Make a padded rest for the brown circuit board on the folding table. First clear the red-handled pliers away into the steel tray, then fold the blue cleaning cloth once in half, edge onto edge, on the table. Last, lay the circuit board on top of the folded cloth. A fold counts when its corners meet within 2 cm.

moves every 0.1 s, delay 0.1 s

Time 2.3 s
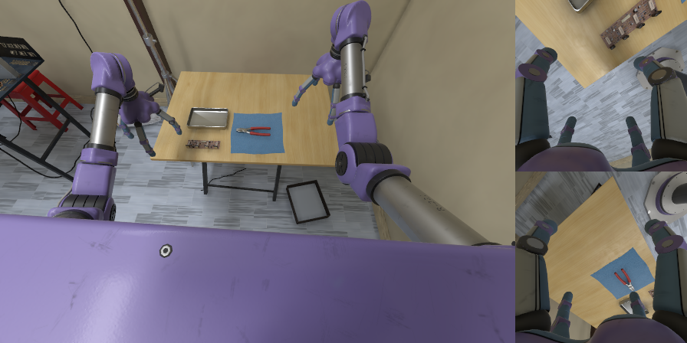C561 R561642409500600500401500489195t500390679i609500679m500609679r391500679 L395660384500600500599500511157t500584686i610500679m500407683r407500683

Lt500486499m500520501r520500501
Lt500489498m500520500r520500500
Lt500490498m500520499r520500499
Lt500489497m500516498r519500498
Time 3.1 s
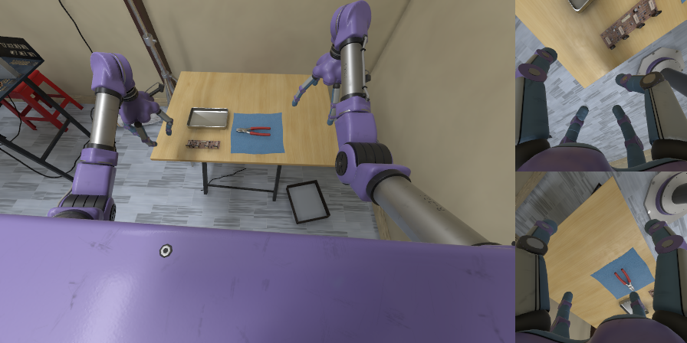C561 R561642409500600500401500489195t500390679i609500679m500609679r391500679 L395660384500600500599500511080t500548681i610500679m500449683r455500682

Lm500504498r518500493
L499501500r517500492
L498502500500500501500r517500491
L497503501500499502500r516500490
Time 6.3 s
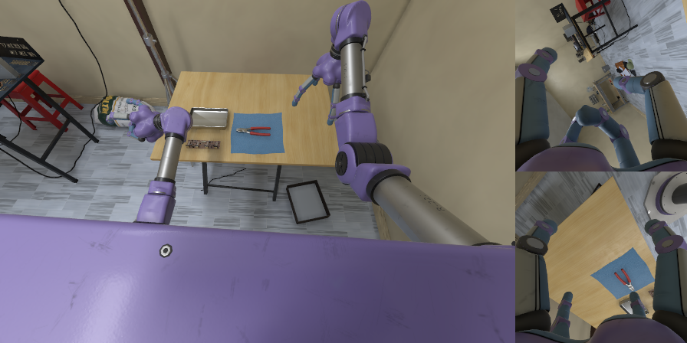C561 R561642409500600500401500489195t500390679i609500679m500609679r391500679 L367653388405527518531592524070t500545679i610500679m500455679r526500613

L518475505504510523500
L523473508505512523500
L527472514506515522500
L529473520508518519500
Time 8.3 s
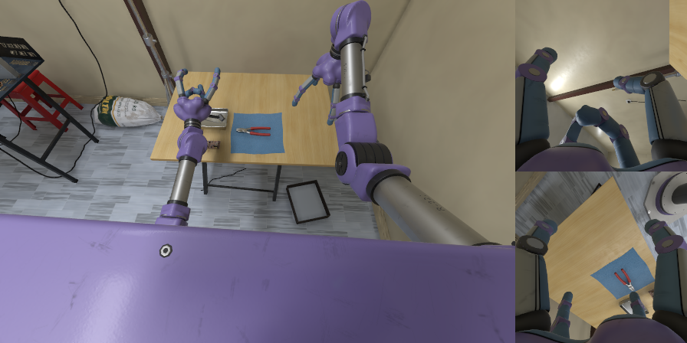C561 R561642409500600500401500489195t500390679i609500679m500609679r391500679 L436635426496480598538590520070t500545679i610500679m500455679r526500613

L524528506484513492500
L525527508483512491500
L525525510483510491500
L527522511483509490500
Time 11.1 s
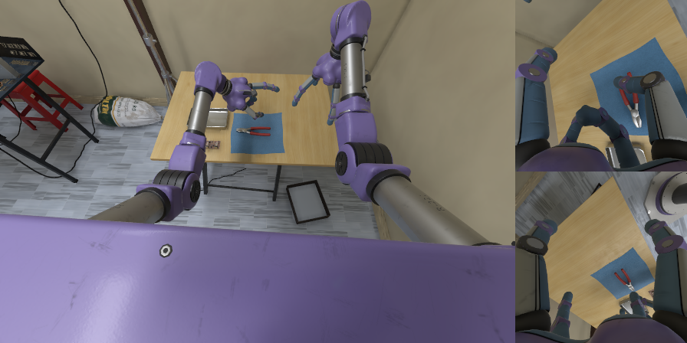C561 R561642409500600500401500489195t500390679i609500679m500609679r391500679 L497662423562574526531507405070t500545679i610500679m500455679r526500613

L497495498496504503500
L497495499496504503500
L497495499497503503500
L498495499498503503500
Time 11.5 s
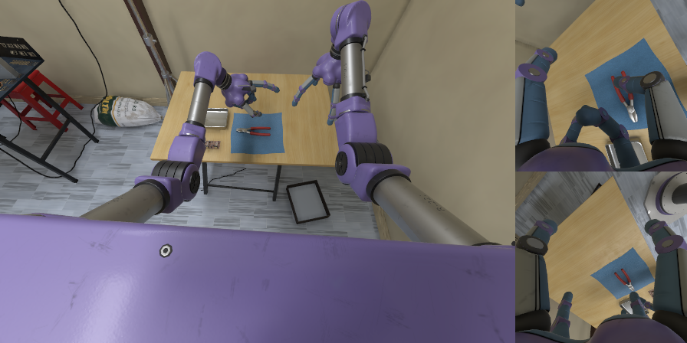C561 R561642409500600500401500489195t500390679i609500679m500609679r391500679 L495661421559579518524503403070t500545679i610500679m500455679r526500613

L498496498498503503500
L498497499498502502500
L498497499498501502500
L498498499498501502500
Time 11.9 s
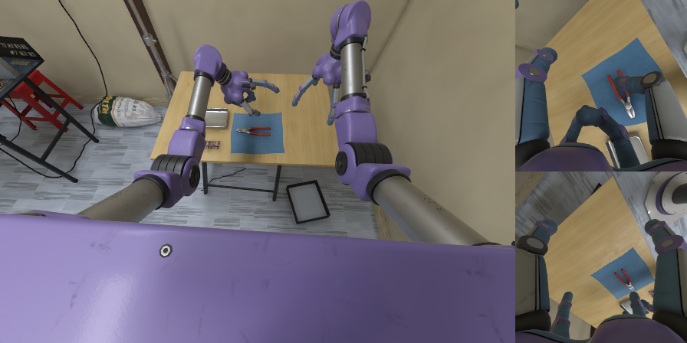C561 R561642409500600500401500489195t500390679i609500679m500609679r391500679 L494659421557581513521501402070t500545679i610500679m500455679r526500613

L499498500499501501500
L499499500
L499499500500501500500
hold
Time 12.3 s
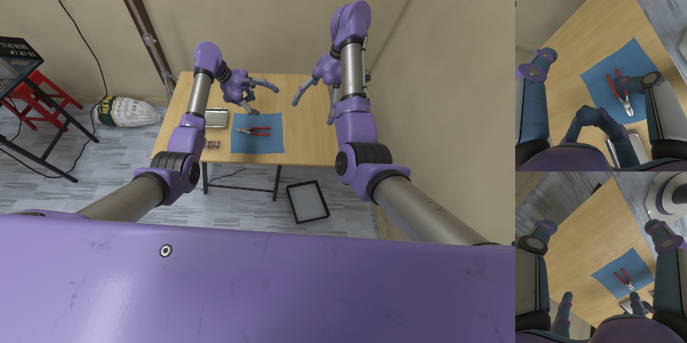C561 R561642409500600500401500489195t500390679i609500679m500609679r391500679 L494658420555582511519500402070t500545679i610500679m500455679r526500613

hold
hold
L500511500
L500523500
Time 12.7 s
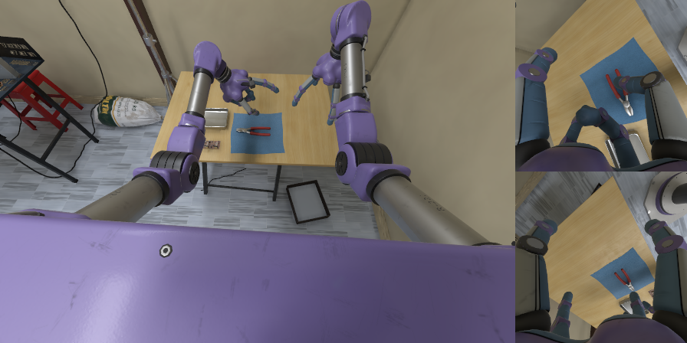C561 R561642409500600500401500489195t500390679i609500679m500609679r391500679 L494658421556582511519500402070t500545679i610500679m500455679r526500613

L500534500
L500538500
L500539500
L500535500
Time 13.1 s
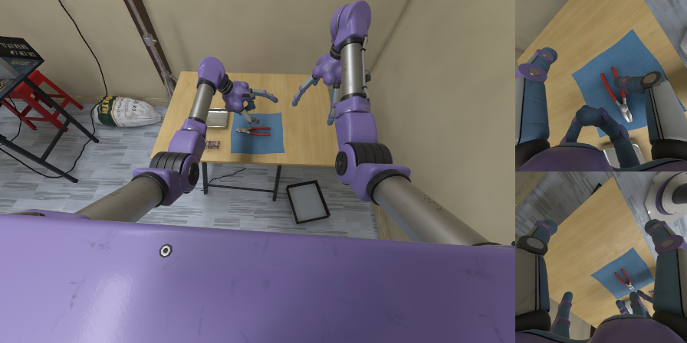C561 R561642409500600500401500489195t500390679i609500679m500609679r391500679 L494673420556582510518500402070t500545679i610500679m500455679r526500613

L500528500500499501500
L500520500
L500511500
hold
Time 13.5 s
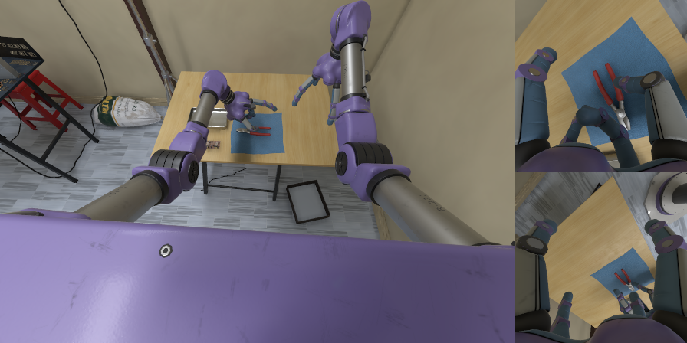C561 R561642409500600500401500489195t500390679i609500679m500609679r391500679 L494684420555583510519499402070t500545679i610500679m500455679r526500613

hold
hold
L503507498
L505514496500501501500
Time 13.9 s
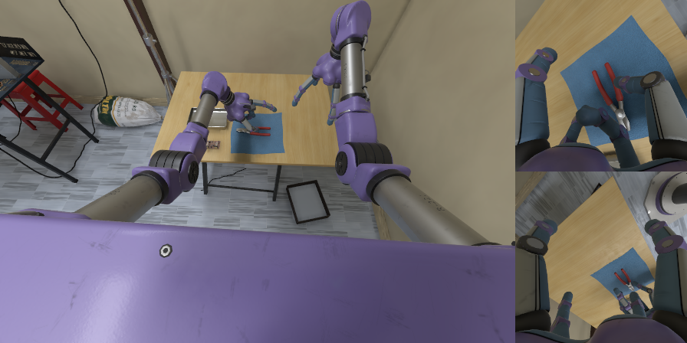C561 R561642409500600500401500489195t500390679i609500679m500609679r391500679 L494684420555583511519500402070t500545679i610500679m500455679r526500613

L505520496500501502500
L503522498500501502500
L501520498
L500515499500500501500
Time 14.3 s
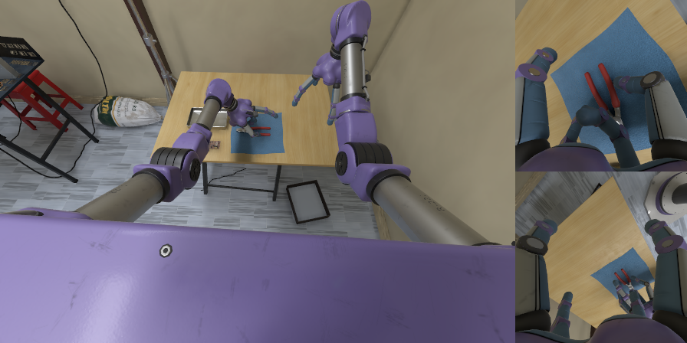C561 R561642409500600500401500489195t500390679i609500679m500609679r391500679 L495693419553584509518500402070t500545679i610500679m500455679r526500613

L500508500
hold
hold
hold
L500502500
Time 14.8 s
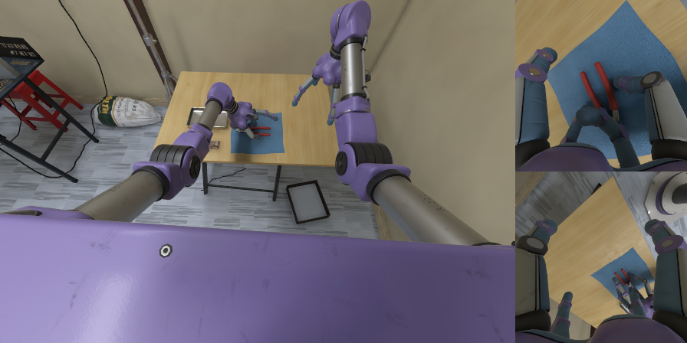C561 R561642409500600500401500489195t500390679i609500679m500609679r391500679 L495696419553584510518500402070t500545679i610500679m500455679r526500613

L500504500
L500505500
L500505501
L500506500
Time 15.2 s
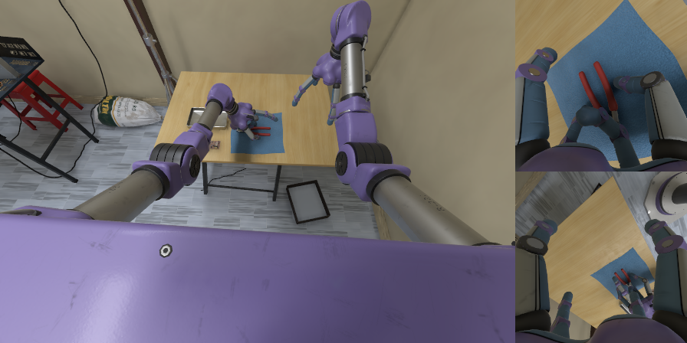C561 R561642409500600500401500489195t500390679i609500679m500609679r391500679 L495697419553584510518500402070t500545679i610500679m500455679r526500613

L500500500t500499500m499500500
L500500499t500498500m499499500
Lm498499500
hold
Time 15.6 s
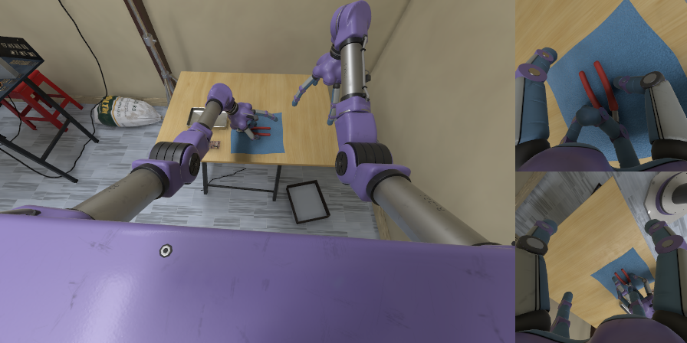C561 R561642409500600500401500489195t500390679i609500679m500609679r391500679 L495698419553584509518500402069t500544679i610500679m500455679r526500613

Lt500501500
hold
Lt500488503m499500500
Lt500486502
Lt500489499m501508502
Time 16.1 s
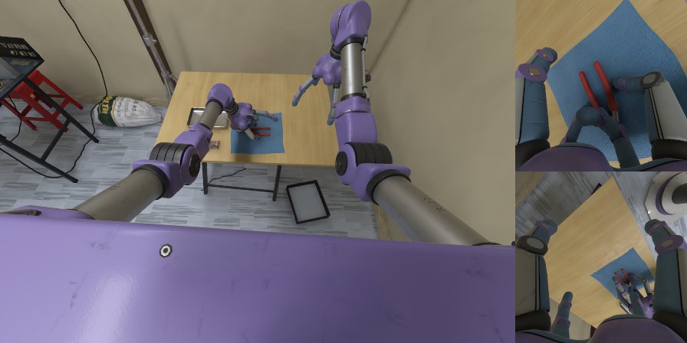C561 R561642409500600500401500489195t500390679i609500679m500609679r391500679 L496697419553584510518500402068t500543680i610500679m499455679r526500613

Lt500502498
Lt500486498m501510500
Lt500486500m499510497
Lm499508501
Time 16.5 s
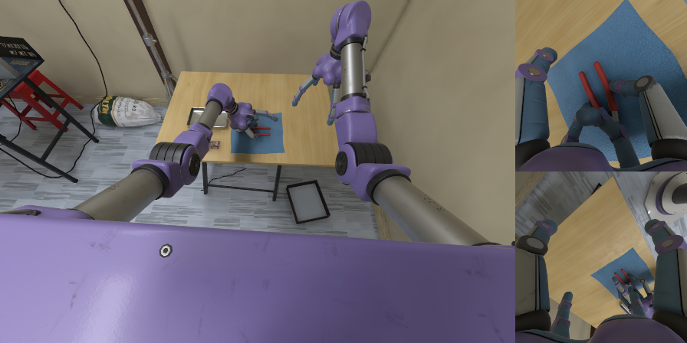C561 R561642409500600500401500489195t500390679i609500679m500609679r391500679 L495697419553584510518500402051t500533680i610500679m501462681r526500613

Lm500514496
Lm500516495
hold
hold
L500493500
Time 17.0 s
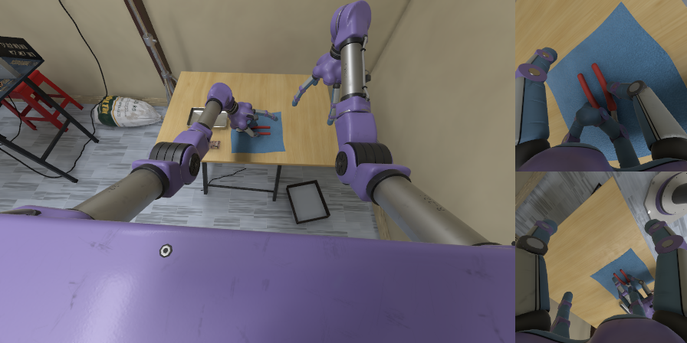C561 R561642409500600500401500489195t500390679i609500679m500609679r391500679 L495697419553584509518500402046t500528683i610500679m500463682r526500613

L499481500500499500500
L496466502500497500500t500491497m501513495
L489459503500495500500
L475465508500492500500
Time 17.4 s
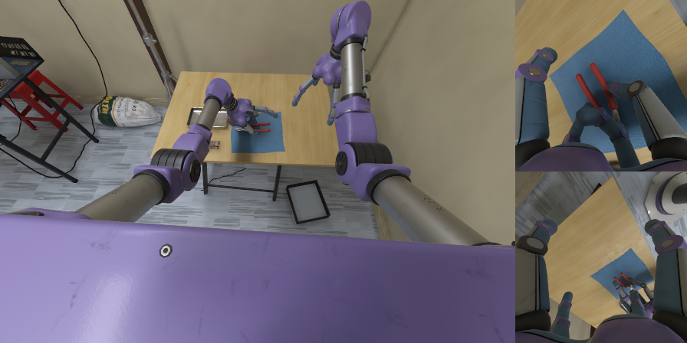C561 R561642409500600500401500489195t500390679i609500679m500609679r391500679 L495689419553584510520500402046t500529683i610500679m499463682r526500613

L461476512500490500500
L452490514500489499500
L449501515500488499500
L448506515500488500500
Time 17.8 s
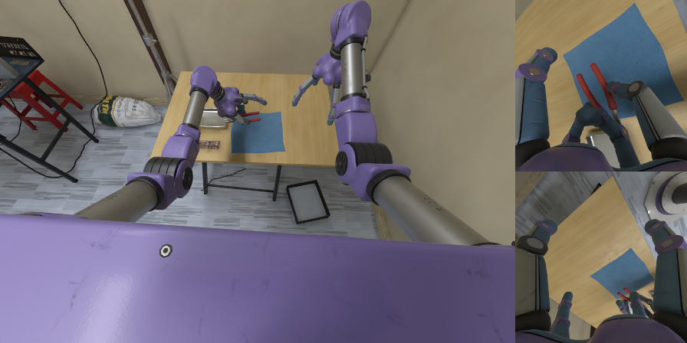C561 R561642409500600500401500489195t500390679i609500679m500609679r391500679 L480679424551584518533500406046t500529683i610500679m500463682r526500613

L449507516501488500500
L449507515501488500500
L449507515500488500500
L452508514500489500500
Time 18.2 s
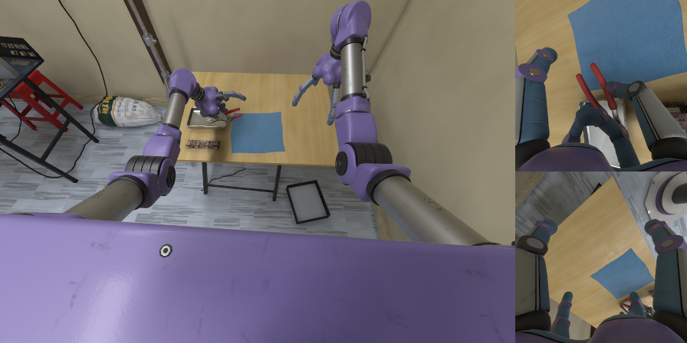C561 R561642409500600501401500489195t500390679i609500679m500609679r391500679 L458682431547584527550500413046t500529683i610500679m500463682r526500613

L457509513501490501500
L468511509501492501500
L479511506501495501500
L491507503
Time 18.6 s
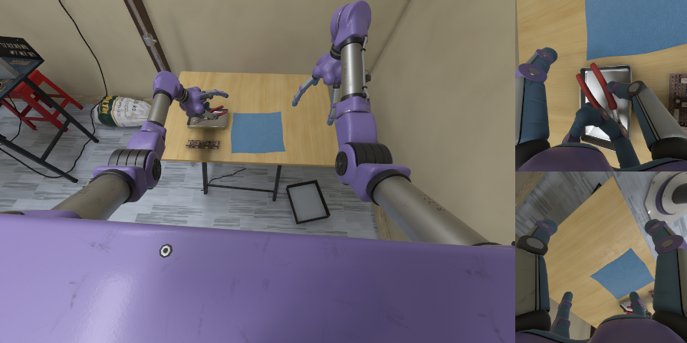C561 R561642409500600501401500489195t500390679i609500679m500609679r391500679 L439686437543584533562500421046t500529683i610500679m500463682r526500613

L497502501
hold
hold
L502503502501506503500
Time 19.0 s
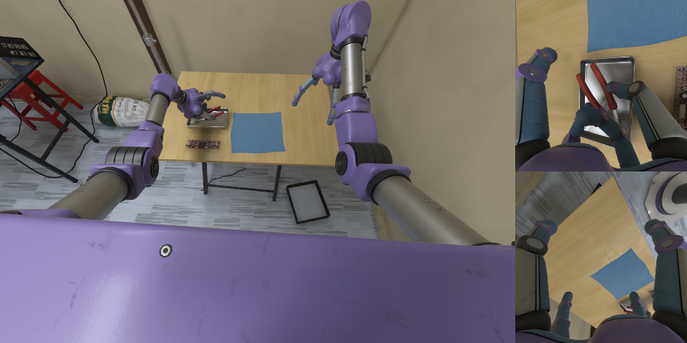C561 R561642409500600500401500489195t500390679i609500679m500609679r391500679 L437688438542584534563500422046t500529683i610500679m500463682r526500613

L503506504502511506500
L503508504502508505500
L501511501
L500512500
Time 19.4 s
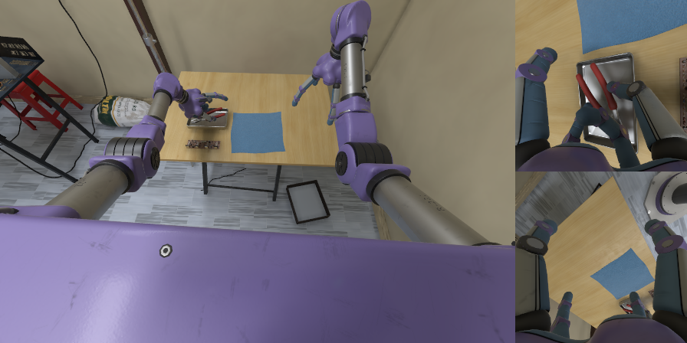C561 R561642409500600500401500489195t500390679i609500679m500609679r391500679 L438691439541586532555505416046t500529683i610500679m500463682r526500613

L500509501
L500506500
L499504500
hold
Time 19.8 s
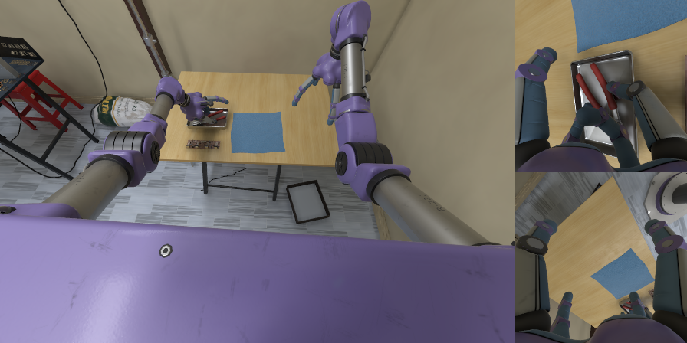C561 R561642409500600500401500489195t500390679i609500679m500609679r391500679 L438695438540586532554506416046t500529683i610500679m500463682r526500613

hold
hold
Lt500511498m500495500
Lm500493500
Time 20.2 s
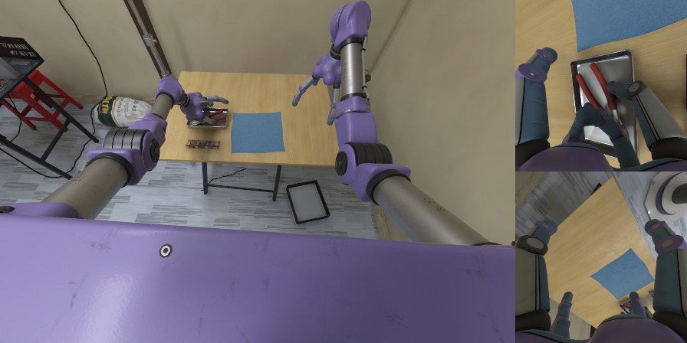C561 R561642409500600500401500489195t500390679i609500679m500609679r391500679 L438695439540586532555506416046t500529683i610500679m500463682r526500613

Lt500511497m500491500
Lt500513497m500496499
Lt500508498m500500498
Lt500502499m500502498
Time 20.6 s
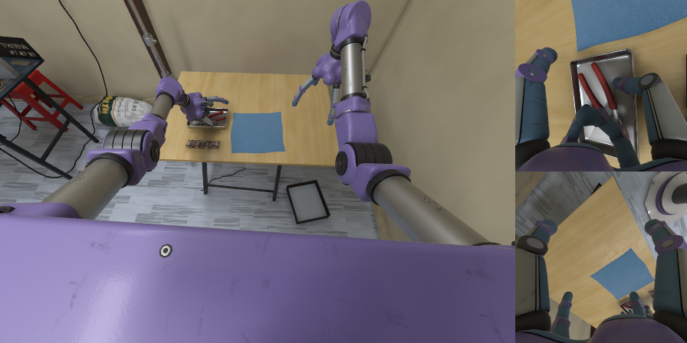C561 R561642409500600500401500489195t500390679i609500679m500609679r391500679 L438695439540586532554506416069t500545679i610500679m500456681r526500613

Lt500497500
hold
Lt500498500
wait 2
L501487499500501500500t500495500i488500500m500506500r462500554
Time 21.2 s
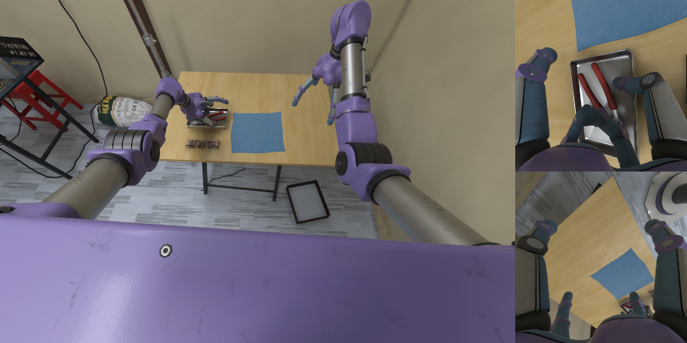C561 R561642409500600500401500489195t500390679i609500679m500609679r391500679 L438695439540586532554506416065t500543679i610500679m500458679r526500613

L503473499501503499500r438500566
L508470497503508499500t500495500i489500500r442500553
L514476494505514499500t500497500i489500500r464500520
L519483491507518499500i489500500
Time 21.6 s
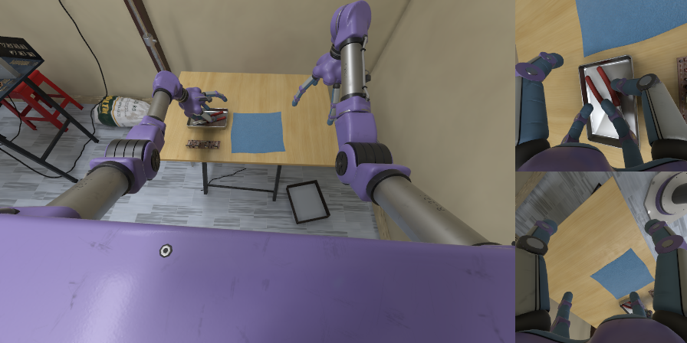C561 R561642409500600500401500489195t500390679i609500679m500609679r391500679 L439687438542585532550507414055t500538679i598500679m500463679r477500675

L523488490507519499500i489500500
L526492490507518499500i489500500
L527496489507518500500i489500500
L526498488507518501500i489500500
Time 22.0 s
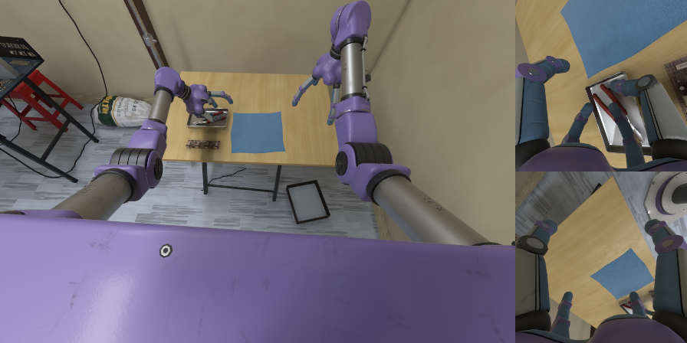C561 R561642409500600500401500489195t500390679i609500679m500609679r391500679 L449681434551581528526517405052t500536679i584500679m500464679r465500679

L526499489507518501500i489500500
L527500489507518501500i489500500
L527500489507518502500i488500500
L527500489507517503500i488500500
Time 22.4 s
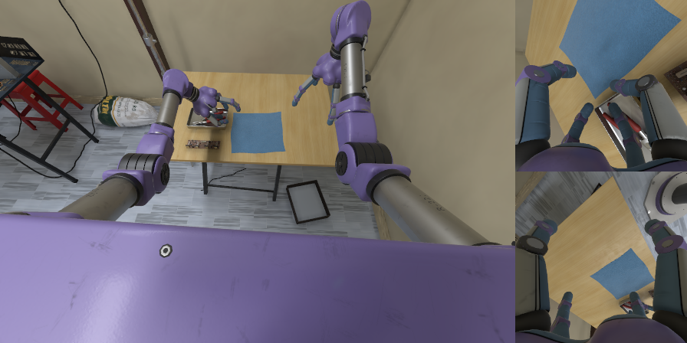C561 R561642409500600500401500489195t500390679i609500679m500609679r391500679 L460680429556580523499528404052t500536679i571500679m500464679r465500679

L527501489507517503500i488500500
L527503489508517503500i488500500
L525507489507516504500i487500500
L519512491505512503500i487500500
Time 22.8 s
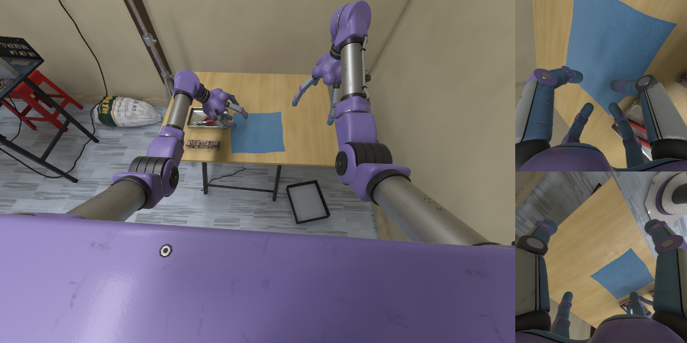C561 R561642409500600500401500489195t500390679i609500679m500609679r391500679 L472680424558580517474538411052t500536679i556500679m500464679r465500679

L512515495503507502500i487500500
L506511498i487500500
L502504500501501500500t500496499i497500498m500505498r504500498
Lt500499500i495500500m500500499r499500500
